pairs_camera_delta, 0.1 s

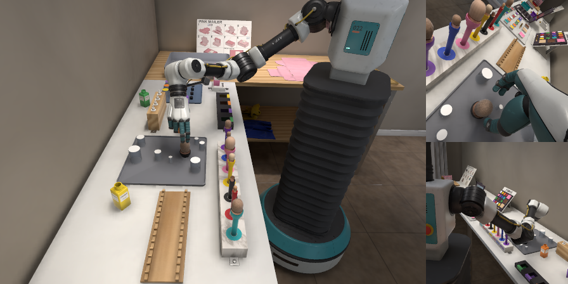R -104 -28 945, -2 82 57, 13 57 -81, 53, tips 15 13 124, 24 80 126, 7 81 125, -10 41 66, -21 39 59. Base. Camera 620, 3 -82 -57

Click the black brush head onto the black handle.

position x=-1 y=+4 z=+2 rotation rx=+0.1 ry=-0.5 rz=+0.2 grip=-1 thumb thumb_x=+0 thumb_y=+0 thumb_z=+0 index index_x=+0 index_y=+0 index_z=+0 middle middle_x=+0 middle_y=+1 middle_z=+0 ring ring_x=+0 ring_y=+0 ring_z=-1 little little_x=+1 little_y=+0 little_z=+0 | base forward=+0 left=+0 turn_left=+0.0
